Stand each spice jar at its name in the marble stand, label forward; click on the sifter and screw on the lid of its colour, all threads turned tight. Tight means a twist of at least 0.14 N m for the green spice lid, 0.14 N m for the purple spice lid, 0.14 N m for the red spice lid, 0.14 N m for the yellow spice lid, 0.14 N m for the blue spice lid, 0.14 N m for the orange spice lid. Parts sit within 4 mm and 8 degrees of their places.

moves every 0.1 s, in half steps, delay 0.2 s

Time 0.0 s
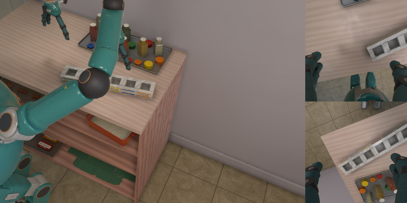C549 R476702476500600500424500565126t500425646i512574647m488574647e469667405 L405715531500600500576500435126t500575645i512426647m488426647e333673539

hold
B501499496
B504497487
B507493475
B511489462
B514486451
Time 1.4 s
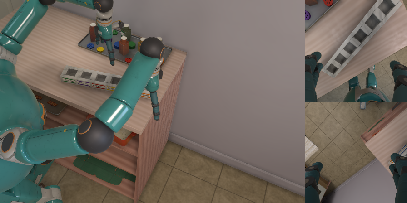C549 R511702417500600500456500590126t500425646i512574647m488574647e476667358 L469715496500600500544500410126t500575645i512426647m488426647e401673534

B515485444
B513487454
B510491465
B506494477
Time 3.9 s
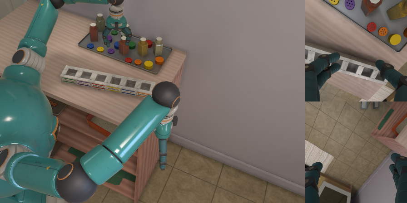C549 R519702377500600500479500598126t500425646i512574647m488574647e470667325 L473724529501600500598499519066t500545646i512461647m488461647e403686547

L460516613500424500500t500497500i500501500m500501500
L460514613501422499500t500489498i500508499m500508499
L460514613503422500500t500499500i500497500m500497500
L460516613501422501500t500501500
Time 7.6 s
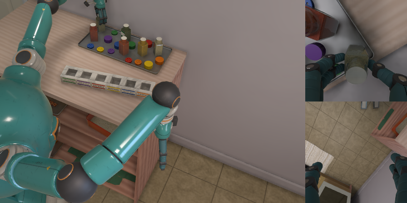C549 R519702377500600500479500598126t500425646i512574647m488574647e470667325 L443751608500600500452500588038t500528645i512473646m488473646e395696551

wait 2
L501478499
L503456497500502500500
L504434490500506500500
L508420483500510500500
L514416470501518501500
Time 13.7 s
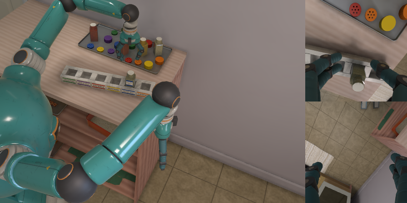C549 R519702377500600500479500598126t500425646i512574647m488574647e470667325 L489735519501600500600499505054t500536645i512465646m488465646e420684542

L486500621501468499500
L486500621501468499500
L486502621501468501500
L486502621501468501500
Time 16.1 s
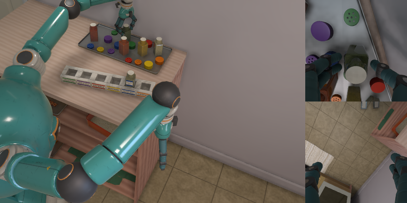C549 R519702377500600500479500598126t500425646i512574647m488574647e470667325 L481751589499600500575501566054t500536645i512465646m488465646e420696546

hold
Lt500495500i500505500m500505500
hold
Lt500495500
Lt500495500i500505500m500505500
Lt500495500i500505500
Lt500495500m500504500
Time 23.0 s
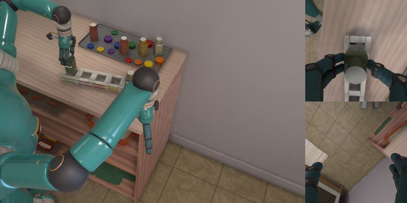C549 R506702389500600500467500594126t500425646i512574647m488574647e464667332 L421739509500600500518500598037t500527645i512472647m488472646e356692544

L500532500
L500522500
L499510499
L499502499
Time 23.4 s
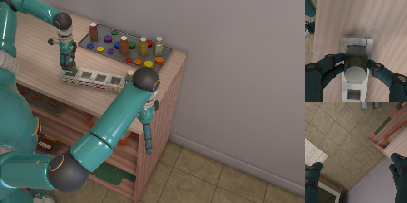C549 R506702389500600500467500594126t500425646i512574647m488574647e464667332 L421747510500600500517500598037t500527645i512472647m488472646e355693544

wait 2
Lt500489497i500509498m500509498
Lt500499500i500501500m500501500
L500498500t500501500i500499500m500499500
Lt500502500i500497500m500497500
Lt500503500i500496500m500496500
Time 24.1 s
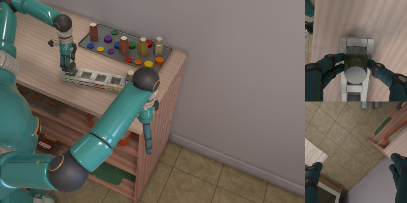C549 R506702389500600500467500594126t500425646i512574647m488574647e464667332 L421748510500600500518500598040t500528645i512472647m488472647e355693544

L500494500t500507500i500493500m500493500
L500478500i500495500m500495500
L500458503
L502438515500498500500
L504428534500496500500
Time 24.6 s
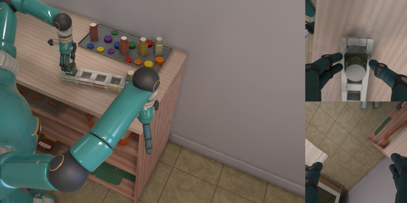C549 R506702389500600500467500594126t500425646i512574647m488574647e464667332 L421746510500600500517500598052t500534645i512465647m488466647e355693544

L507440563500492500500
L510462592500488500500
L513484610501486501500
L514500617503484500500
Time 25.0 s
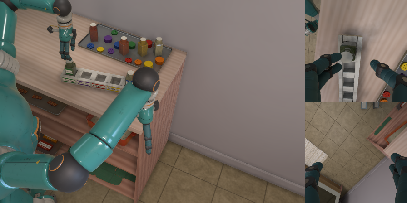C549 R506702389500600500467500594126t500425646i512574647m488574647e464667332 L421732517500600500514500599054t500536645i512465647m488465647e354692544

L514508623503482500500
L513512627503482500500
L515516625503484500500
L516516627503484500500
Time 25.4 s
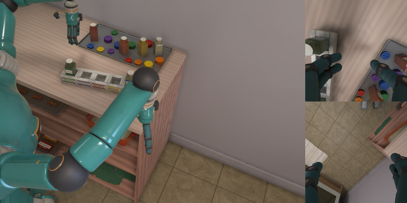C549 R506702389500600500467500594126t500425646i512574647m488574647e464667332 L424730543500600500502500600054t500536645i512465647m488465647e353694544

L514516623503484500500e538490500
L514514611503486500500
L512508584503488500500
L506510558503492500500
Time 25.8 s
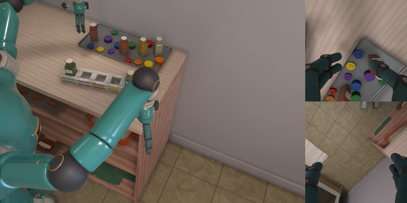C549 R506702389500600500467500594126t500425646i512574647m488574647e464667331 L426734570499600499489501599054t500536645i512465647m488465647e359693544

L505504530
hold
hold
hold
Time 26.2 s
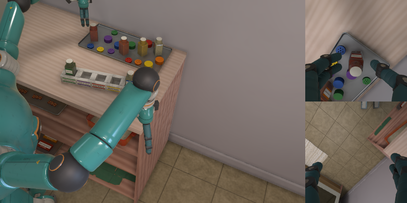C549 R506702389500600500467500594126t500425646i512574647m488574647e464667331 L428735583500600499483501599054t500536645i512465647m488465647e366692544

hold
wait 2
L503500500
hold
hold
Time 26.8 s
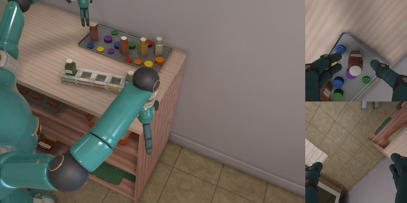C549 R506702389500600500467500594126t500425646i512574647m488574647e464667332 L428735583500600500483500599054t500536645i512465647m488465647e366692544

hold
L501500501500516500500
L507500501500536500500
L511502502500558500500
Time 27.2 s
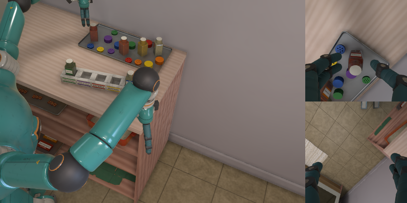C549 R506702389500600500467500594126t500425646i512574647m488574647e464667332 L428735583500600500485500599054t500536645i512465647m488465647e367692544

L514504502500578500500
L519502504500592500500
L520502502500600500500e523494496
L520506502501604501500e523494496
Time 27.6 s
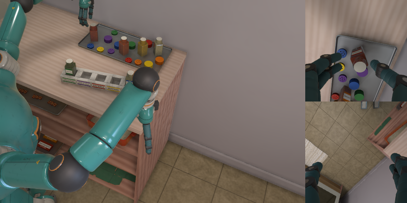C549 R506702389500600500467500594126t500425646i512574647m488574647e464667332 L431736584500600500534500594054t500536645i512465647m488465647e369692544

L519508504501602501500e520498496
L516514504500594500500
L516524504499582499500
L510542501500550500500
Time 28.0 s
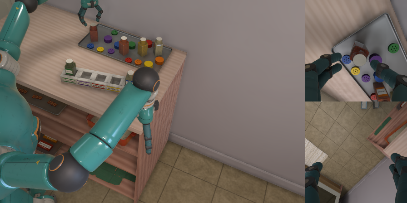C549 R506702389500600500467500594126t500425646i512574647m488574647e464667332 L435737584499600500590501543054t500536645i512465647m488465647e374691544

L503554500
L500550500
L500536500
L500520500
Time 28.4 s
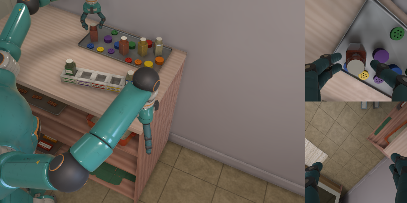C549 R506702389500600500467500594126t500425646i512574647m488574647e464667331 L437747585499600500599501514054t500536645i512465647m488465647e375694544

hold
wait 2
Lt500495500i500505500m500505500
hold
Lt500495500i500505500m500505500
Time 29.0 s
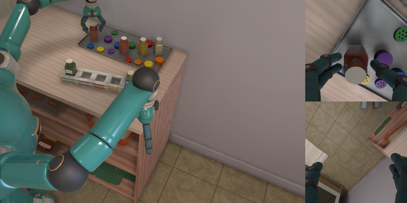C549 R506702389500600500467500594126t500425646i512574647m488574647e464667331 L437750585499600500599501515054t500536645i512465647m488465647e375695545

Lt500495500i500505500m500505500
Lt500495500i500505500m500505500
Lt500495500i500506500m500505500
Lt500499500i500501500m500501500
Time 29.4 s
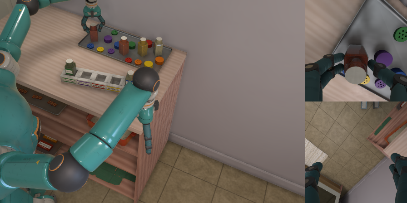C549 R506702389500600500467500594126t500425646i512574647m488574647e464667331 L437750585499600500599501515042t500530645i512471647m488471647e375695545

Lt500491497i500507498m500506498
Lt500483494i500513496m500512496
Lt500478492i500517495m500517495
hold
Lt500479493i500517495
Lm500517495
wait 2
L501476493500498500500
L504454481500492500500
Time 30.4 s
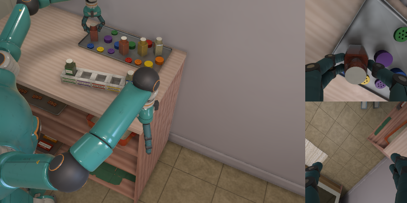C549 R506702389500600500467500594126t500425646i512574647m488574647e464667331 L437750585499600500599501515037t500527645i512473647m488473646e375695545

L510444454500480500500
L516446427500468500500
L521460404500460500500
L523476393500454500500
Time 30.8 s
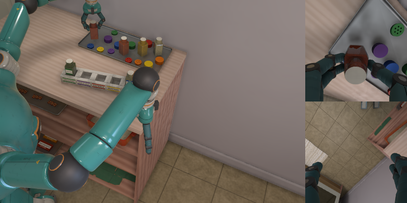C549 R506702389500600500467500594126t500425646i512574647m488574647e464667331 L439741578499600500597501526037t500527645i512473647m488473646e374693544

L525488384500450500500e497484494
L527494380499448499500
L527498377499446499500
L528502376497444500500
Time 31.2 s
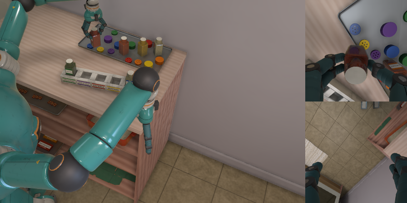C549 R506702389500600500467500594126t500425646i512574647m488574647e464667332 L444736554500600501582500557037t500527645i512473647m488473646e371690544

L529504374497444500500
L529502374499444499500e546476483
L527502380500446500500e550472478
L523502390499450501500e553474475
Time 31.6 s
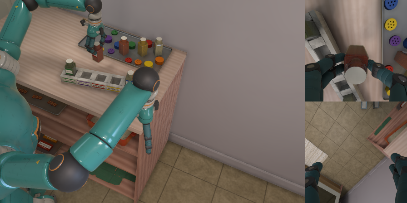C549 R506702389500600500467500594126t500425646i512574647m488574647e464667332 L451737526500600501552499586037t500527645i512473647m488473646e377687542

L518502416497460500500
L513500444499474499500
L506500473499488499500
hold
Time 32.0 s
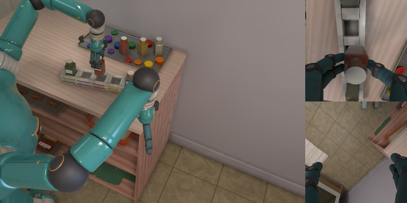C549 R506702389500600500467500594126t500425646i512574647m488574647e464667332 L456737505500600501521499598037t500527645i512473647m488473646e388682537

hold
L500498500
L500498500
hold
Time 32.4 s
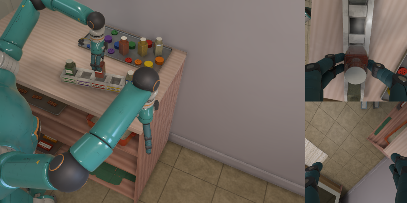C549 R506702389500600500467500594126t500425646i512574647m488574647e464667332 L456738503500600501518499598037t500527645i512473647m488473646e390681536

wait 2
L501514501500498500500
L504528501499496501500
L503538503
L501540501
L500534500
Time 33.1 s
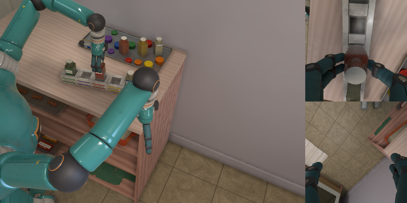C549 R506702389500600500467500594126t500425646i512574647m488574647e464667332 L457741503500600500517500599037t500527645i512473647m488473646e390682537

L500524500
L500512500
hold
hold
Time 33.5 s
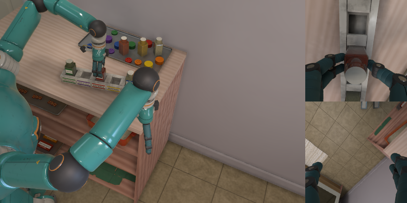C549 R506702389500600500467500594126t500425646i512574647m488574647e464667332 L457748503500600500517500599037t500527645i512473647m488473646e391685537

Lt500489497i500509498m500509498
Lt500501500i500501500m500501500
Lt500501500i500499500m500499500
L500500500t500502500i500497500m500497500
L500498500t500503500i500496500m500496500
L500494500
L500480500
L500462500
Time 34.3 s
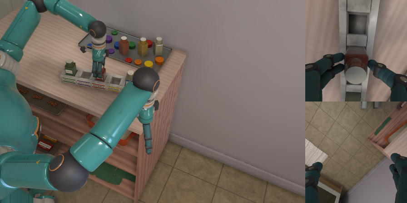C549 R506702389500600500467500594126t500425646i512574647m488574647e464667332 L457748503500600500517500599045t500531645i512469647m488469646e391685537

L500444500t500501500
L500434500e497476489
L500440500t500501500
L500456500
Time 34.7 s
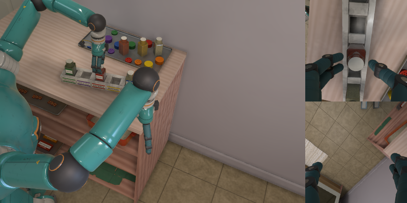C549 R506702389500600500467500594126t500425646i512574647m488574647e464667332 L457739503500600500517500599047t500532645i512468647m488468646e390683537

L500476500
hold
hold
hold
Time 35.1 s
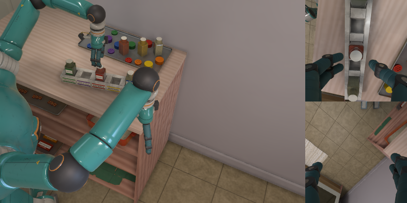C549 R506702389500600500467500594126t500425646i512574647m488574647e464667332 L457730503500600500517500599048t500533645i512468647m488468646e390679535

B503499499
B513494495
B525488489
B537482485
B546478481
